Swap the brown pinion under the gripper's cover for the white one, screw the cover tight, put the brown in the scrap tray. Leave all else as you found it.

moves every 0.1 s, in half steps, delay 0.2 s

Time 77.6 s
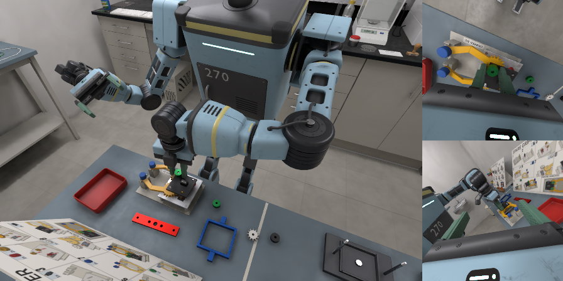C544 R421597393573506432436540435110e429641467 L476640357500600500593500463028e550579333

L500500500500610500500
L500500500500610500500
L500500500500602500500
L500500500500564500500
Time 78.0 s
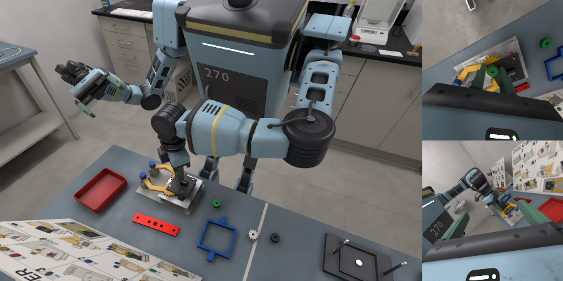C544 R421597393573506432436540435110e429641467 L476640357501600500525500403028e549577333

hold
L500500500500504500500
hold
hold
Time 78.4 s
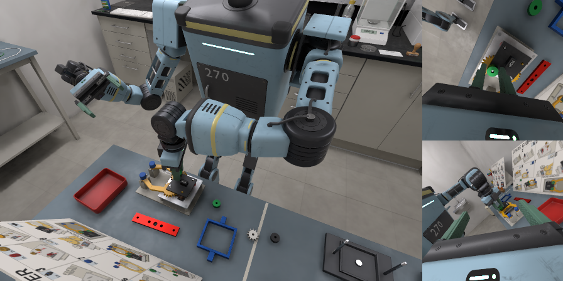C544 R421597393573506432436540435110e429641467 L476640357500600500486500401028e549576333

L500500500500498500472
hold
L500500500500500500500
hold
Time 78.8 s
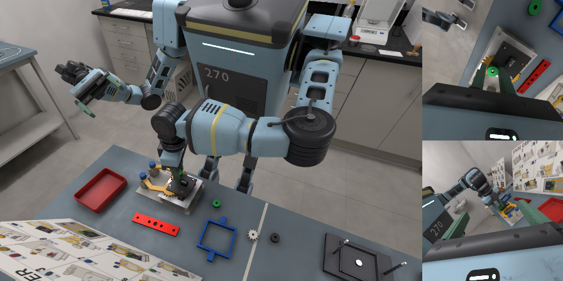C544 R421597393573506432436540435110e429641467 L476640357500600500487500401023e549576333

L500500500500492500500
L500500500500454500500
L500500500500412500500
L500500500500394500500e500500500
